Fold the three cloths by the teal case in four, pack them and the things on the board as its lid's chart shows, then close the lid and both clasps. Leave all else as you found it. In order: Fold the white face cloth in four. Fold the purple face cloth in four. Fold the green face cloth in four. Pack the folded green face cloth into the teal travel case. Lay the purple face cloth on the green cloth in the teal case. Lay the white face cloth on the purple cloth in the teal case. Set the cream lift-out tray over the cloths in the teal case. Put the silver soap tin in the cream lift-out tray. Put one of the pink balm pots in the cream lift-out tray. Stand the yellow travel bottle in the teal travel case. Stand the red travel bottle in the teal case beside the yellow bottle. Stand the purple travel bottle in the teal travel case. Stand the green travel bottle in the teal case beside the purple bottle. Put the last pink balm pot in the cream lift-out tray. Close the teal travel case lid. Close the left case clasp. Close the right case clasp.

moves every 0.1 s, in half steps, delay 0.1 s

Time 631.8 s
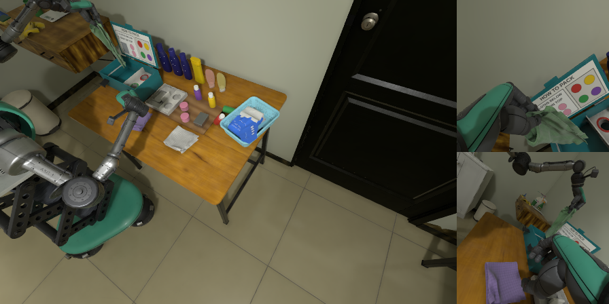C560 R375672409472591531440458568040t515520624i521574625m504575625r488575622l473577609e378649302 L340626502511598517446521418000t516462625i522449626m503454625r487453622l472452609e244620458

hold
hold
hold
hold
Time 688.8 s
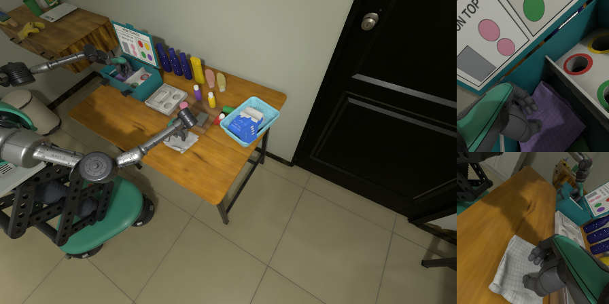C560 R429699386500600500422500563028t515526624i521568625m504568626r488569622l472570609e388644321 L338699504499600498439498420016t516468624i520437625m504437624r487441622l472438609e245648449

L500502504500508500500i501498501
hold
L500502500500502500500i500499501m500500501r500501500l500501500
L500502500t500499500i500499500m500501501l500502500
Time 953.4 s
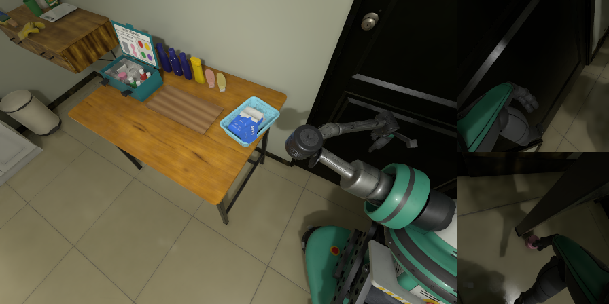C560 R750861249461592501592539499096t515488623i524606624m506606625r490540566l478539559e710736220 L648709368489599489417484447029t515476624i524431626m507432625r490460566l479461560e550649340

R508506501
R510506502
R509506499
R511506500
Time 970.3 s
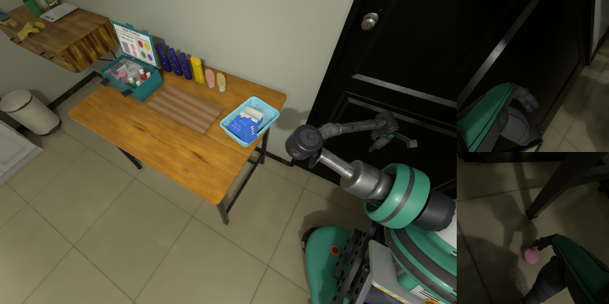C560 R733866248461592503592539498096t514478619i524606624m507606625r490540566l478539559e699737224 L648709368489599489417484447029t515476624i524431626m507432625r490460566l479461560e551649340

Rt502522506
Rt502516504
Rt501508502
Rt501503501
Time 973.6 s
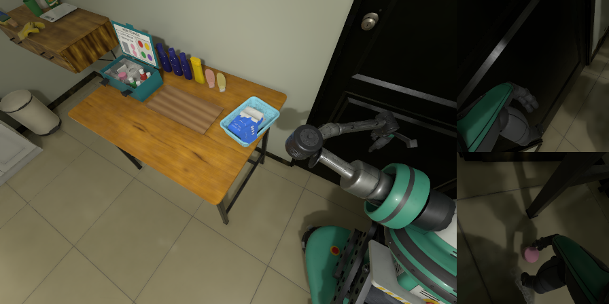C560 R733867248461592503592539498063t520528625i524606624m507606625r490540566l478539559e699737224 L648709368489599489417484447029t515476624i524431626m507432625r490460566l479461560e551649340

R499500497490486504500
R499500497487484505500
R498500499488486503500
R499500497490490502500
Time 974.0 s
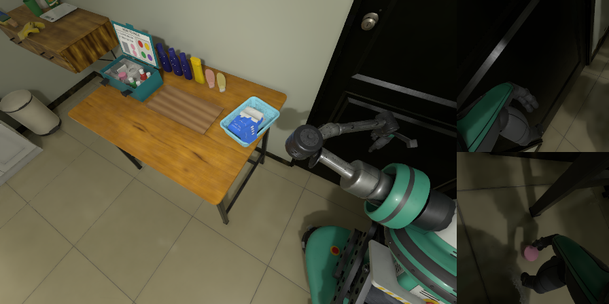C560 R733867247459591492591542504063t520528625i524606624m507606625r490540566l478539559e701737225 L648709368489599489417484447029t515476624i524431626m507432625r490460566l479461560e551649340

hold
hold
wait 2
R500502500
hold
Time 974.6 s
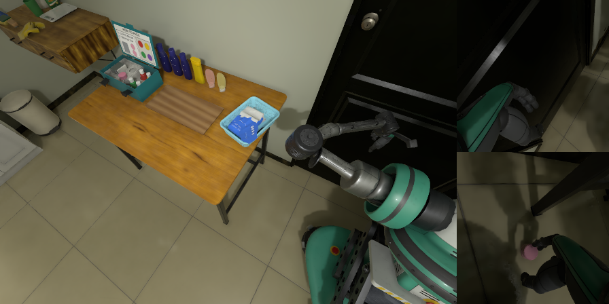C560 R732867247458590489590542505063t520528625i524606624m507606625r490540566l478539559e701737225 L648709368489599489417484447029t515476624i524431626m507432625r490460566l479461560e551649340

R502502501
R501504503
R499504502502500501500
R498504499
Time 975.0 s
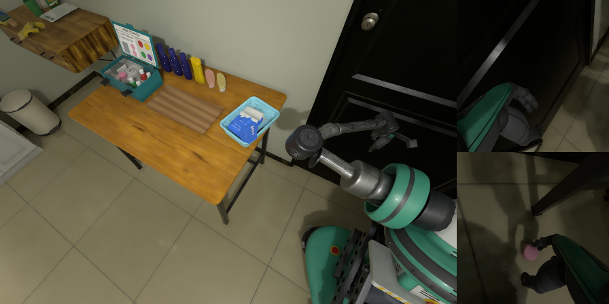C560 R733867247458590489590542505063t520528625i524606624m507606625r490540566l478539559e702738226 L648709368489599489417484447029t515476624i524431626m507432625r490460566l479461560e551649340

hold
R500504500
R500500500
hold
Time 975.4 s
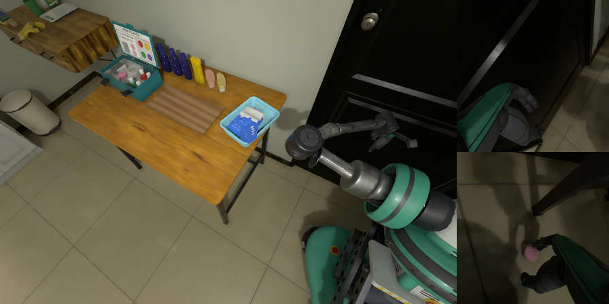C560 R733868247458590490590542506063t520528625i524606624m507605625r490540566l478539559e702738226 L648709368489599489417484447029t515476624i524431626m507432625r490460566l479461560e550649340

hold
hold
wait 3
Re515498489
Re528496479
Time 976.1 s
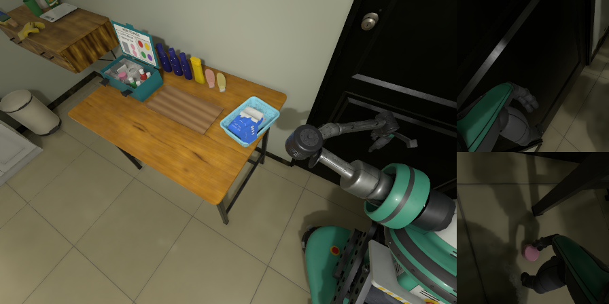C560 R733868247458590490590542505063t520528625i524606624m507606625r490540566l478539559e702738226 L648709368489599489417484447029t515476624i524431626m507432625r490460566l479461560e551649340

Re535494480
Re535494484
Re538492488
Re537494490
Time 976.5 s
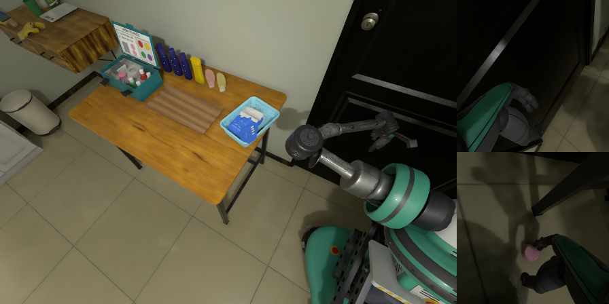C560 R733868247458590490591542506063t520528625i524606624m507606625r490540566l478539559e708737223 L648709368489599489417484447029t515476624i524431626m507432625r490460566l479461560e550649340

Re537494494
Re536494496
R498500499502500496500
R496500498499502491500
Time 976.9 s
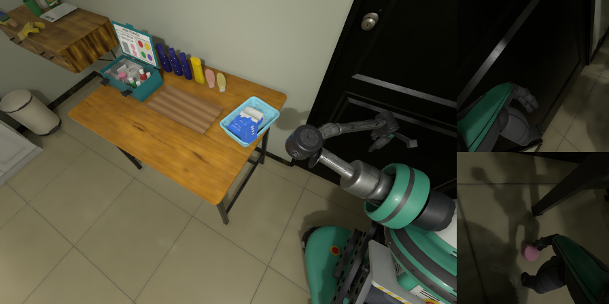C560 R733868247459590490591542506063t520528625i524606624m507606625r490540566l478539559e716736221 L648709368489599489417484447029t515476624i524431626m507432625r490460566l479461560e550649340

R494500499499502487500
R496500500499500482500
R492504499500500480500
R492506499501500483500
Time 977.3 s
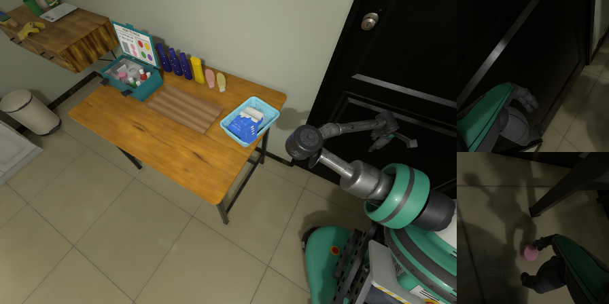C560 R732868247467594490594534505063t520528625i524606624m507606625r490540566l478539559e711736221 L648709368489599489417484447029t515476624i524431626m507432625r490460566l479461560e550649340

hold
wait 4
R500500500
hold
hold
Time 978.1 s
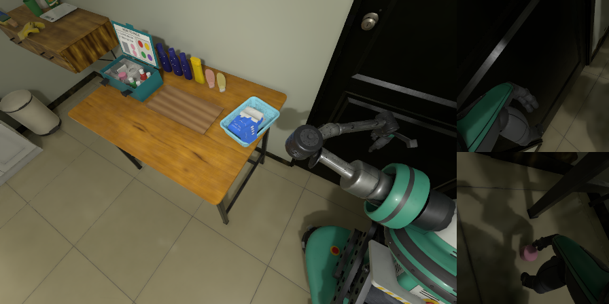C560 R731869247474596490596527505063t520528625i524606624m507606625r490540566l478539559e708737223 L648709368489599489417484447029t515476624i524431626m507432625r490460566l479461560e550649340

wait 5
R500500500498498499500
R502500501497498501500
hold
hold
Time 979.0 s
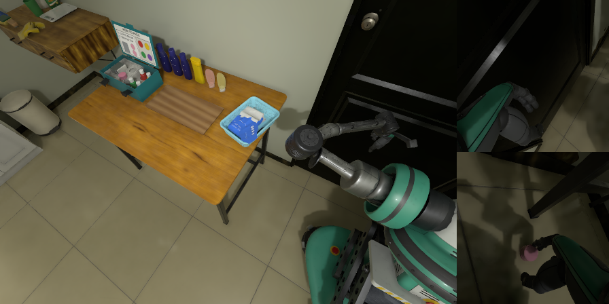C560 R732869247474596489596527505063t520528625i524606624m507606625r490540566l478539559e708737223 L648709368489599489417484447029t515476624i524431626m507432625r490460566l479461560e550649340

hold
R502500501499500502500
hold
hold
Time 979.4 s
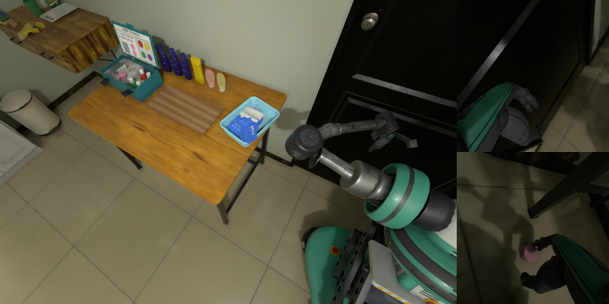C560 R732869247473596488596528505063t520528625i524606624m507606625r490540566l478539559e709737223 L648709368489599489417484447029t515476624i524431626m507432625r490460566l479461560e550649340

hold
R500500500
R500502500
hold
R499502502
R500504500
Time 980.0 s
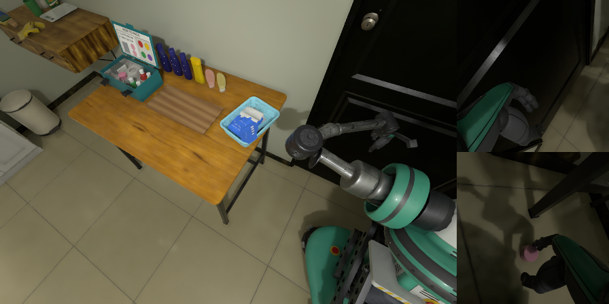C560 R732869247473596488596528505063t520528625i524606624m507606625r490540566l478539559e709737224 L648709368489599489417484447029t515476624i524431626m507432625r490460566l479461560e551649340

R500504500
R500504500
R500504500
R500506500
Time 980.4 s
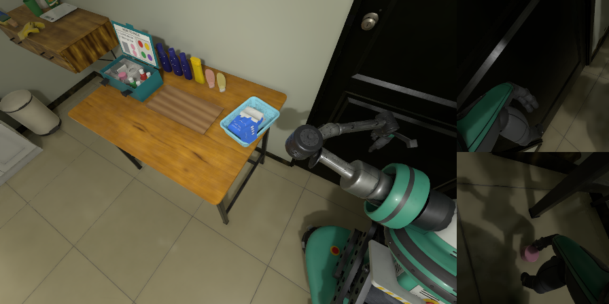C560 R732870247473596488596528505063t520528625i524606624m507607625r490540566l478539559e709738225 L648709368489599489417484447029t515476624i524431626m507432625r490460566l479461560e551649340

hold
R500498500
hold
hold
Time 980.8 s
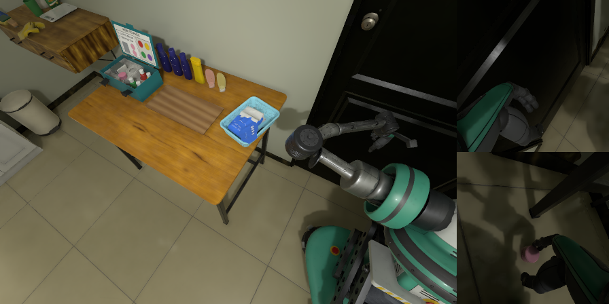C560 R732871247473596488596527505064t520528625i524607624m506606625r490540566l478539559e709738226 L648709368489599489417484447029t515476624i524431626m507432625r490460566l479461560e551649340

hold
hold
hold
R498494499501500503500
R498490499
